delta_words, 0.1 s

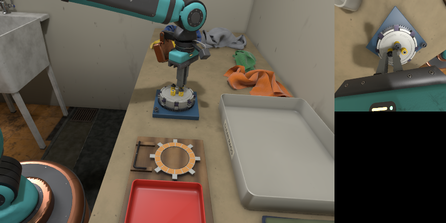R 65 364 649, 0 100 0, -62 0 -78, 14. Camera 460, 2 61 79, 100 -4 0

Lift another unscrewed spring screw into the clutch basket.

R left 1 cw 35
